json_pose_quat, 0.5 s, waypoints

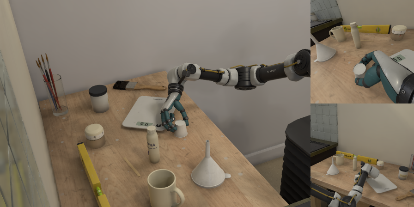R 519 -340 39, -12 70 -71, 98 18 0, 46, tips 15 14 125, 24 73 126, 7 77 126, -10 40 67, -22 39 59. Camera 1012 818 920, -28 -81 -52, -92 37 -8
{"arm": {"position": [0.519, -0.340, 0.039], "rotation": [0.292, -0.593, -0.709, -0.246], "gripper": 0.046, "thumb": [0.015, 0.014, 0.125], "index": [0.024, 0.073, 0.126], "middle": [0.007, 0.077, 0.126], "ring": [-0.010, 0.040, 0.067], "little": [-0.022, 0.039, 0.059]}}

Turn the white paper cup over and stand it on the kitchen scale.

{"arm": {"gripper": 0.041, "thumb": [0.015, 0.018, 0.125], "index": [0.024, 0.074, 0.126], "middle": [0.006, 0.074, 0.126], "ring": [-0.010, 0.040, 0.065], "little": [-0.021, 0.039, 0.057]}}
